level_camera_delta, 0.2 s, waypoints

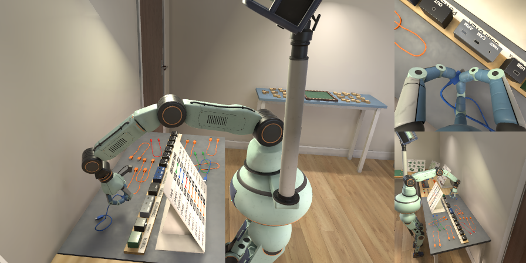R -268 778 1013, 40 88 27, 10 25 -96, 11, tips 0 -18 133, 6 3 128, -12 9 133. Base. Camera 843, 2 41 91, 100 -4 0

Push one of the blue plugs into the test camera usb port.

R508495501511532503489t500505497i500500500m505492495 B500500500
